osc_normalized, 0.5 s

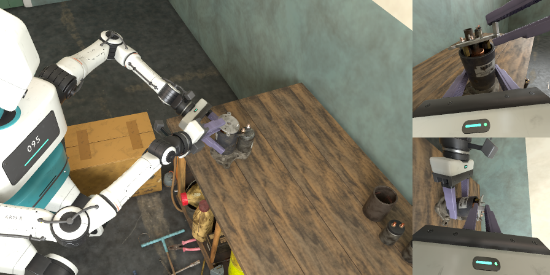R 532 373 211, 34 89 -30, 40 15 90, 21. L 559 409 104, 91 -16 -38, -18 -98 0, 75. Camera 771 -490 1141, -20 64 -74, 93 36 5

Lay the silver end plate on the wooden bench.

[-0.006, -0.001, 0.037, 0.016, -0.111, 0.001, 0.85, 0.000, 0.000, 0.000, 0.000, 0.000, 0.000, 0.01]
